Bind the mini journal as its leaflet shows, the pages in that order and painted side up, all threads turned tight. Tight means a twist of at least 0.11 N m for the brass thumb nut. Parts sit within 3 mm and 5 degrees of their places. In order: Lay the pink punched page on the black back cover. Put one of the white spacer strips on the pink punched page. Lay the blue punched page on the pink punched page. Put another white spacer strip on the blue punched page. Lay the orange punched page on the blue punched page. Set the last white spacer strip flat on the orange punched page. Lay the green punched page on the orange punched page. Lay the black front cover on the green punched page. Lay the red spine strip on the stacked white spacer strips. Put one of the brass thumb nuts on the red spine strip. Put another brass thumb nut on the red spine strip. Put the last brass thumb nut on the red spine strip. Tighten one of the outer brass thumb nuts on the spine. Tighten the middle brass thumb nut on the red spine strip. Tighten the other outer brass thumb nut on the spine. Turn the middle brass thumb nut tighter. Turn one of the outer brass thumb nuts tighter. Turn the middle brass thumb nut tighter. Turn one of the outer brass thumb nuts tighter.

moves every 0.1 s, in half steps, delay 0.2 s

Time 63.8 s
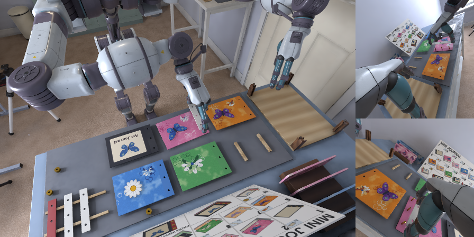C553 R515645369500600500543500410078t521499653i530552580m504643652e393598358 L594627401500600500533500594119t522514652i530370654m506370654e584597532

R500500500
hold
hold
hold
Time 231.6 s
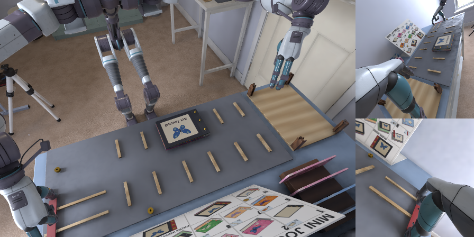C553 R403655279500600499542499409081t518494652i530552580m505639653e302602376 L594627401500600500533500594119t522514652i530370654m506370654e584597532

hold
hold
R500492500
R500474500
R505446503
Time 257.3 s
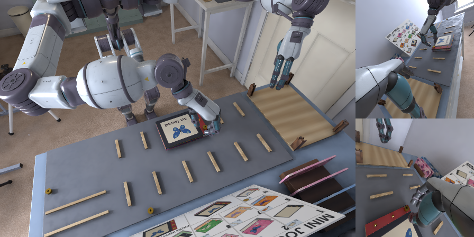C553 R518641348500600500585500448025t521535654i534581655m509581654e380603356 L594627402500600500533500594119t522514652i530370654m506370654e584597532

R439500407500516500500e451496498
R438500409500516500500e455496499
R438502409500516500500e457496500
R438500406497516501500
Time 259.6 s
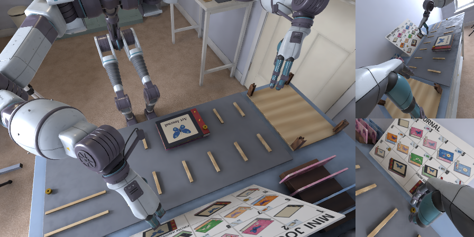C553 R475651284500600500561500421025t521535654i534581655m509581654e356605357 L594627401500600500533500594119t522514652i530370654m506370654e584597532

R498514499
R500512500
R500510500
R500506500
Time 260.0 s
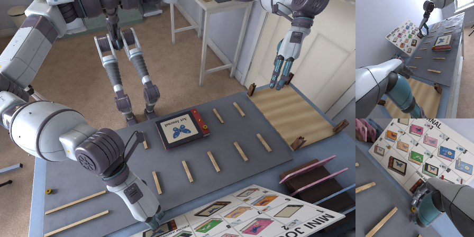C553 R474653284500600500561500421025t521535654i534581655m509581654e356606357 L594627401500600500533500594119t522514652i530370654m506370654e584597532

hold
hold
Rt500505500i500496500m500497500
Rt500506500i500494500m500496500
Rt500506500m500496500
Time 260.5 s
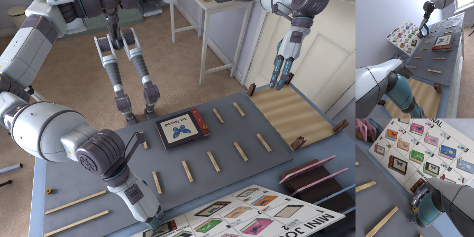C553 R474654284500600500561500421024t521535653i534581655m509580654e356606357 L594627401500600500533500594119t522514652i530370654m506370654e584597532

Rt500507499i500494499m500495500
Rt500507499i500494500m500496500
Rt500507499m500495500
Ri500495500m500495500
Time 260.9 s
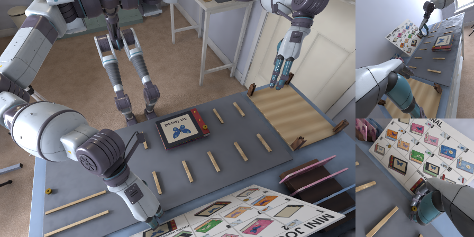C553 R474654284500600500561500421014t521540654i534573654m509575654e356606357 L594627401500600500533500594119t522514652i530370654m506370654e584597532

Rt500502500i499498500m500499500
R499506497t501506498i499497499m500499499
Rt501509497i499497498m500498498
hold
Rt501509498i499496499m500496499
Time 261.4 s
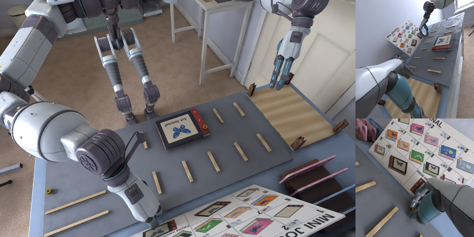C553 R474654284500600500561500421009t521541654i534570655m509573655e356606357 L594627401500600500533500594119t522514652i530370654m506370654e584597532

hold
R500506500
hold
hold
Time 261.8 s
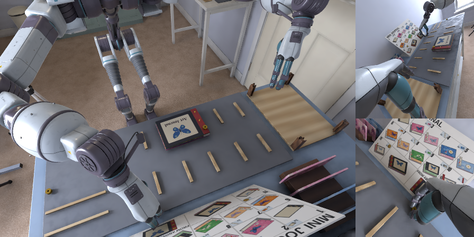C553 R474654284500600500561500421008t522543653i534570655m509572655e356607357 L594626402500600500533500594119t522514652i530370654m506370654e584597532

hold
hold
R501492498
R500474500
R503446502
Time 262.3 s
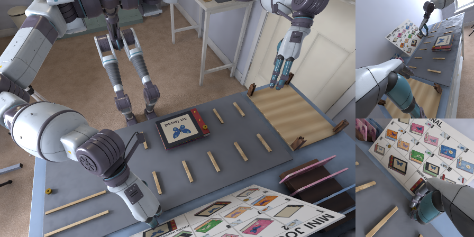C553 R474654284500600500561500421008t521543654i534570655m509572655e356607357 L594627401500600500533500594119t522514652i530370654m506370654e584597532

R507432512500498500500t500506499i499497499m499497499
R524444543500494500500t500506498e502474497
R542470574500488500500e504486498
R553490590499486502500m500497498e508496498
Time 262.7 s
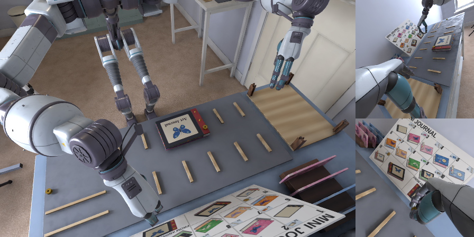C553 R475643285500600500562500421008t521543654i534570655m509573655e356603357 L594626401500600500533500594119t522514652i530370654m506370654e584597532

R555498594499486502500t501507498e516500498
R554500596502486501500m500496498
R552500595503484499500t501508498i500496498
R552502595503484499500
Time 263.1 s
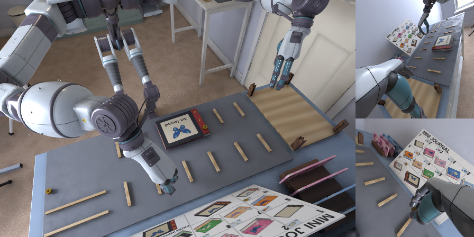C553 R486641304500600499569499428008t521543653i534570655m509573654e358601356 L594627401500600500533500594119t522514652i530370654m506370654e584597532

R555500594500486500500t501507499i500497499e530502498
R558498594500486500500t501506499m500497499e537500498
R555498594502486501500e539502499
R554500596503486499500t502506498e543502500
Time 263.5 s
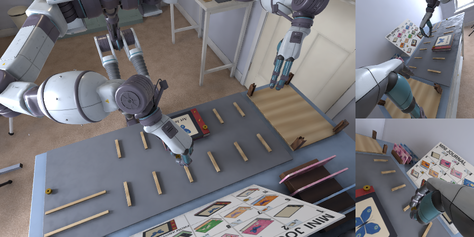C553 R497641324500600499576499436007t520543653i534570655m509572654e363603356 L594627401500600500533500594119t522514652i530370654m506370654e584597532

R552500595501486498500e543500500
R555500594500484500500e549502502
R553500593502484501500t501505499e551502503
R548502583502488501500e545504504
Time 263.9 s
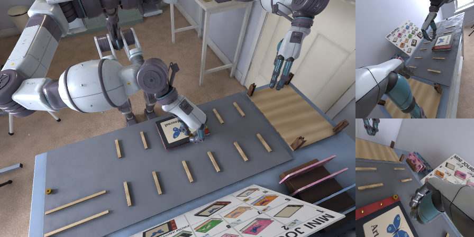C553 R509641344500600499583499444007t521544653i535570655m509572654e371603356 L594627401500600500533500594119t522514652i530370654m506370654e584597532

R538506569500490500500e538504504
R524512543501494498500
R511518519501496498500
hold
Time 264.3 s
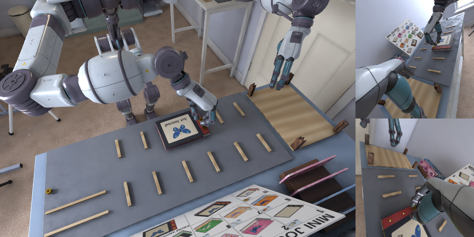C553 R518642361500600499587500451007t521543654i534570655m509572654e381603357 L594627401500600500533500594119t522514652i530370654m506370654e584597532

R500506500
R500500500
hold
hold
hold
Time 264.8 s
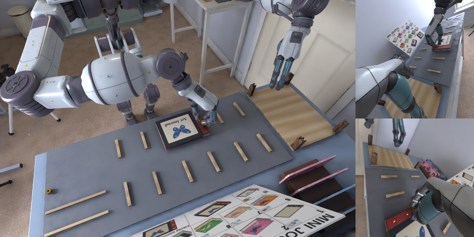C553 R519644362500600500588500452007t521543654i534570655m509572654e382605357 L594627401500600500533500594119t522514652i530370654m506370654e584597532

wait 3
R499500502
R497500505
R496502509
R496502509
R496502509
R494502508
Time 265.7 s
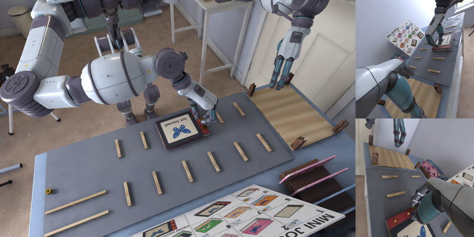C553 R519644363500600500588499452007t521543654i534570655m509572654e382606357 L594627401500600500533500594119t522514652i530370654m506370654e584597532

R494502508
R494504508
R498504506
R499506502t502506498
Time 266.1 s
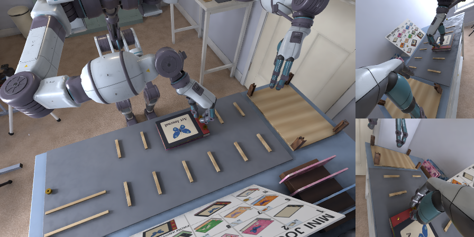C553 R518644365500600500588499452007t521543654i534570655m509572654e381606357 L594627401500600500533500594119t522514652i530370654m506370654e584597532

R500506500
R500508500
R500506500
R500506500
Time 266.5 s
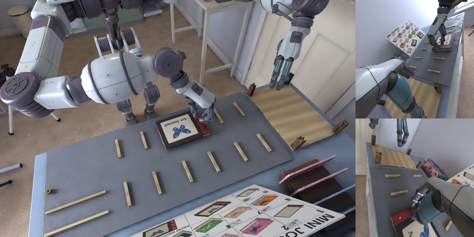C553 R517646365500600500588500452007t521543653i535570655m509572654e381607357 L594627401500600500533500594119t522514652i530370654m506370654e584597532

R500506500
R500508500
hold
R500500500
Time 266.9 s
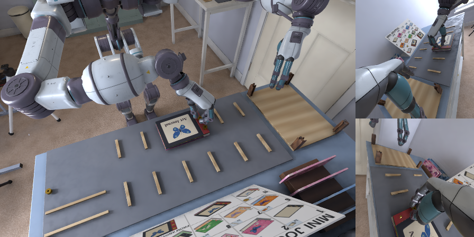C553 R517647365500600500588500452007t521543653i535570655m509572654e381608357 L594627401500600500533500594119t522514652i530370654m506370654e584597532

Ri498496499
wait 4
Rt501505499i500497499m500498499
Rt500502500i500499500m500499500
Rt500499500i500501500m500501500
hold
Rt500499500i499501500m500501500
Rt500499500i500501500m500501500
Rt500497500i500503500m500504500
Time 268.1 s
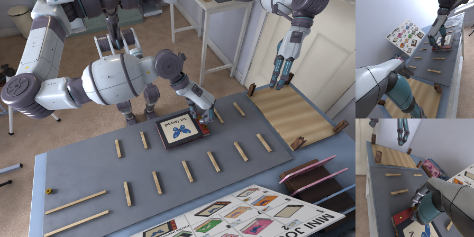C553 R517647365500600500588500452010t521542653i534572655m509573654e381608357 L594627401500600500533500594119t522514652i530370654m506370654e584597532

Rt500493500i500509500m500508500
Ri500511499m500509500
Rt500496500i500507499m500505500
Ri500502500m500501500
Ri500499500
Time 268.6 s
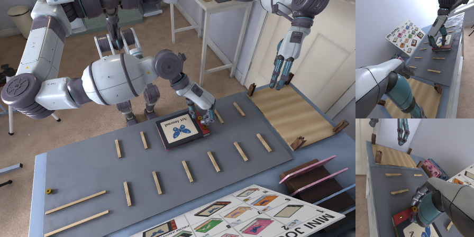C553 R517647365500600500588500452023t521536653i534579655m509580654e381608357 L594627401500600500533500594119t522514652i530370654m506370654e584597532

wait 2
R500496500
R497482498
R491466496500502500500
R466462482500508500500
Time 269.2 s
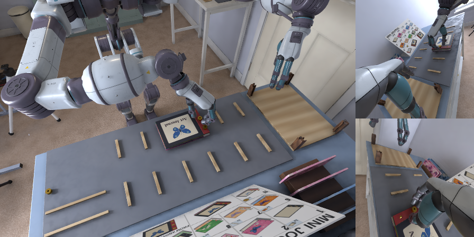C553 R517647365500600500588500452026t521535653i534581655m509581654e381608357 L594627401500600500533500594119t522514652i530370654m506370654e584597532

R437470468500514500500
R413484454500518500500e421488496
R402496449502522501500e410490498
R398500447502522501500e407494503
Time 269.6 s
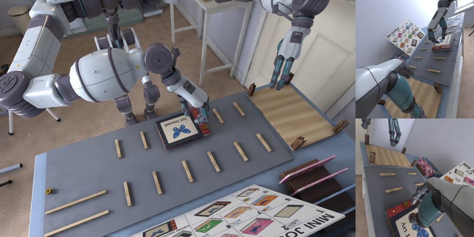C553 R508640361501600499584499446026t521535653i534581655m509581654e375605356 L594627401499600500533500594119t522514652i530370654m506370654e584597532

R400502448501522503500e409498507
R400498448499522502500e411498511
R400500448500522500500e409496514
R399500450502522501500e410492517
